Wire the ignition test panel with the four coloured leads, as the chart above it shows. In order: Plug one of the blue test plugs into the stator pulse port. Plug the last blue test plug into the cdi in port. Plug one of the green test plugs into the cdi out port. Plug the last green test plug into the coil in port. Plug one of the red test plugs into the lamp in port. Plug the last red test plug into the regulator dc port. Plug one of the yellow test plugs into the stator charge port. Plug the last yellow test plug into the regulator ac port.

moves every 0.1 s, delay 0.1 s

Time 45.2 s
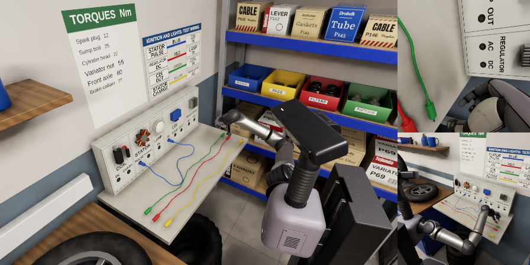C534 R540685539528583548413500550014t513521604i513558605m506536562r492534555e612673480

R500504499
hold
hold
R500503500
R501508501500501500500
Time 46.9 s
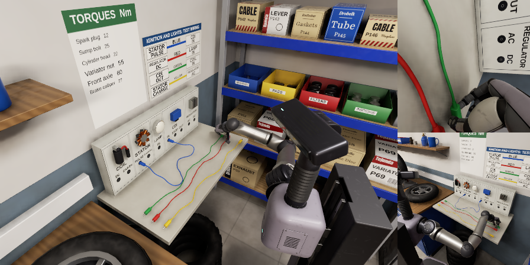C534 R541698541529583547415500552007t513525604i513553605m506536562r492534555e615675479

Rt500503500i501495500
Rt499500500i500499500
Rt500504499i500495498m500500499r500500499
R500498499t501509497i501491496m500500497r500500497
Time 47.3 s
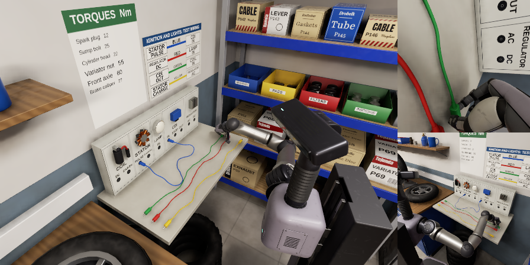C534 R541698541529583547415500552004t513526604i513550606m506536562r492534555e615675479

R499492499t502511496i502490496
R498484498501499500500t501511497m500500497r500500498
R492473495501493497500m500500497r500500498
R485466491502486494500r500500498
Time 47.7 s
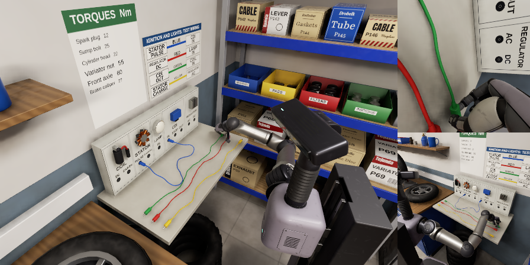C534 R541696541529583548415500552003t513527604i514549605m506537559r492534552e614675479

R477465487502478490500m500500497r500500498
R473470484503474488500
R470476483503471487500i501490497m500500497r500500498
R469481483503470487500
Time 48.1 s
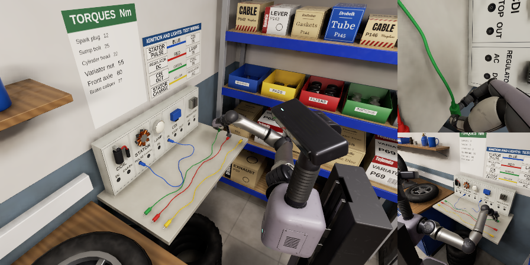C534 R534685538526579556406508533003t513528604i514549605m506537556r492534550e610671481

R468485484503469487500
R467488484503469487500t502510497m500501499r500501498
R467491484503469487500
R466493485503470487500
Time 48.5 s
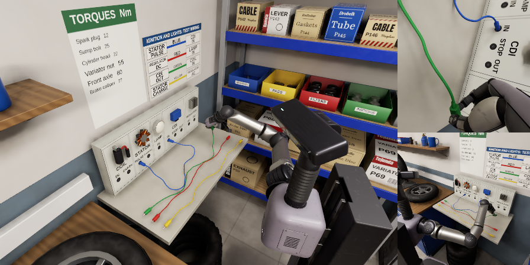C534 R523679533515573566403523497003t513528604i513549605m506537554r492535548e603666483

R466496485504470487500
R465497486504470487500
R465500487503469487500
R464501489503469487500
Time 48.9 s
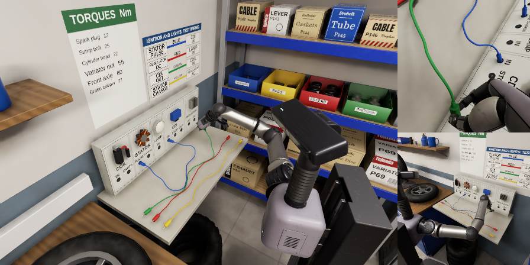C534 R511677528501569572415539465003t513528604i513549605m506538553r492535547e595660484

R464504491503470488500
R465505493503471488500
R468507495503475490500
R472508498502479491500
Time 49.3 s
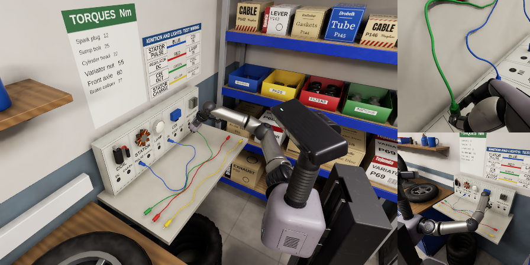C534 R498679525486568572439551439003t514528604i513549605m506538553r492535547e583653484

R479509501502487495500
R485508503501493497500
R492504502
hold
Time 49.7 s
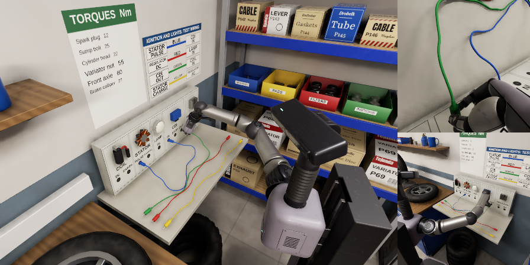C534 R489682525477568570457557430003t514528604i513549605m506538553r492535547e572650481

R499499499
R500499499
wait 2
R499499500
R498499501
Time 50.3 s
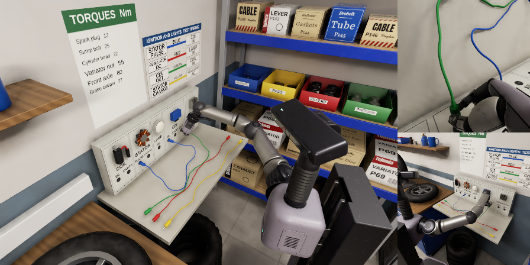C534 R488682526477568570457557430003t514528604i513549605m506538553r492535547e571650481

R496499502
R495499502
R495499502500501500500
R495499502
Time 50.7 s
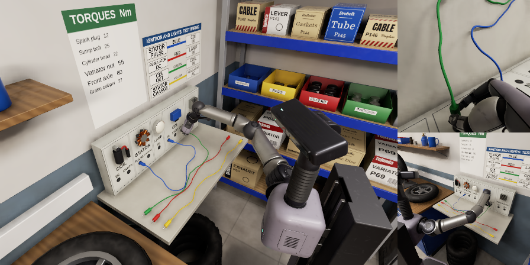C534 R487682527477568570457557430003t514528604i513549605m506538553r492535547e569650480

R496499502
hold
R499499500
Rt500510497m500500499r500501500
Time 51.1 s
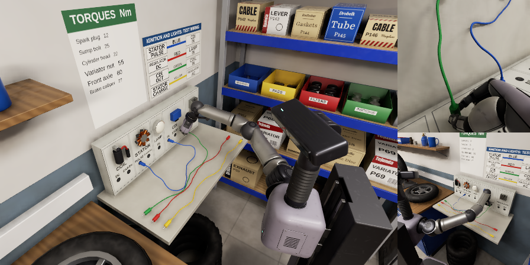C534 R486682528478568570457557430003t514528604i513549605m506538553r492535547e567650480

hold
Rt500512496i502489496
R498499500t501520492i503481491m500500501
R497499501t502526488i505475487
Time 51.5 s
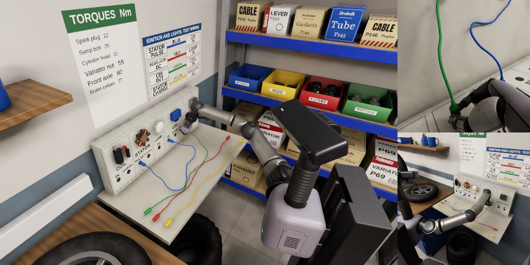C534 R486682527478568570457557430003t513528604i513549605m506538552r492536547e567650480

R495499502
R493500503i502475486
R492500504t504525489i504475487m500500499
R492500504
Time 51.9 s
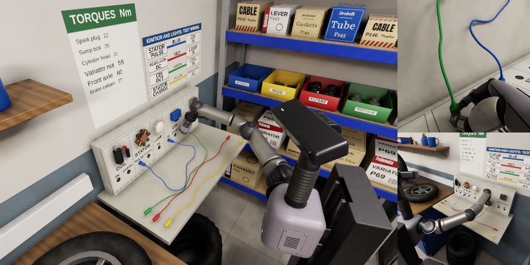C534 R485682528478568570457557430002t513529604i514548605m506538554r492536547e565649479

R492500504
R493500504
hold
hold
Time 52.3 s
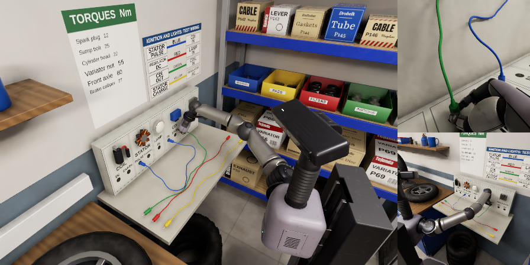C534 R483682529478568570457557430002t515529604i514548605m506538553r492536547e561649478

R498500501t500525488
R501500500
R503500499
R504500498
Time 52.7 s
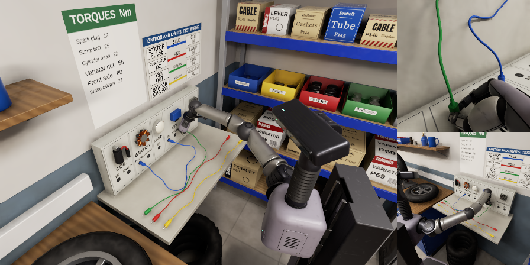C534 R483682529478568570457557430002t516529604i514548605m506538553r492536547e562649478

R504500498
hold
R502499498
hold
